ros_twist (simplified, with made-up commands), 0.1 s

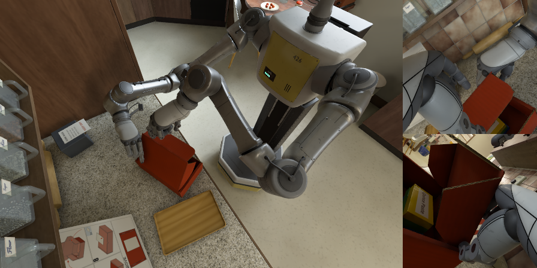R 773 -55 997, 20 49 -85, -2 87 49, 11, tips 16 35 132, 17 78 135, 7 47 80, -11 43 71. L 655 -22 1124, 13 -8 -99, -99 4 -14, 43, tips 12 -10 134, 17 -92 135, 6 -47 81, -11 -43 71. Base. Camera 732 324 1647, -29 -44 -85, -83 55 0

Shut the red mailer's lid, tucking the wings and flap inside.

right_twist: {linear: {x: -0.002, y: -0.051, z: 0.011}, angular: {x: 0.03, y: 0.00, z: -0.24}}
right_gripper: {position: 0.041}
right_thumb: {thumb_x: 0.020, thumb_y: 0.151, thumb_z: 0.014}
right_index: {index_x: -0.001, index_y: -0.034, index_z: -0.004}
right_middle: {middle_x: 0.000, middle_y: 0.000, middle_z: -0.011}
right_ring: {ring_x: 0.000, ring_y: 0.000, ring_z: 0.000}
left_twist: {linear: {x: 0.000, y: 0.000, z: 0.000}, angular: {x: 0.00, y: 0.00, z: 0.00}}
left_gripper: {position: 0.043}
left_thumb: {thumb_x: 0.000, thumb_y: 0.000, thumb_z: 0.000}
left_index: {index_x: 0.000, index_y: 0.000, index_z: 0.000}
left_middle: {middle_x: 0.000, middle_y: 0.000, middle_z: 0.000}
left_ring: {ring_x: 0.000, ring_y: 0.000, ring_z: 0.000}
cmd_vel: {linear: {x: 0.000, y: 0.000}, angular: {z: 0.00}}
